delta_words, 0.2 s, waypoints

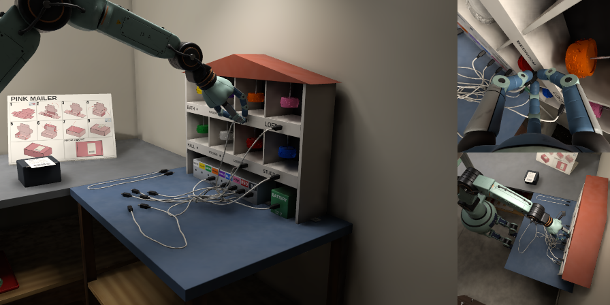R 37 186 1178, 60 70 39, 76 -36 -53, 11, tips 0 -11 147, 13 8 146, -11 8 146. Base. Camera 454, 0 24 97, 100 -1 0

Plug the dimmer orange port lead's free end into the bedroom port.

R right 6 ccw 5 close 11t500512494i501501500m512486491 B500500500
